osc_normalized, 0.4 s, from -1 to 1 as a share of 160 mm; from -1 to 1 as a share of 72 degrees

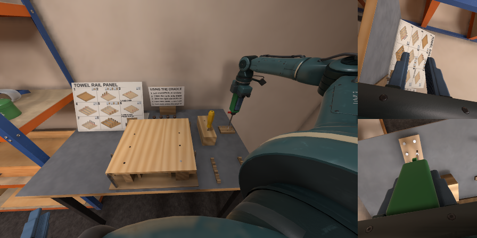R 413 -597 199, -2 1 -100, -88 48 2, 42. L 395 236 111, 100 -2 -2, 2 1 100, 26. Base. Head -32 38. Camera 103 -46 541, 67 -42 -62, -53 -85 0

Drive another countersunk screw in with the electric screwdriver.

[0.007, 0.002, -0.084, 0.000, 0.000, 0.104, 0.42, 0.000, 0.000, 0.000, 0.000, 0.000, 0.000, 0.53, 0.000, 0.000, 0.000, 0.000, 0.000]
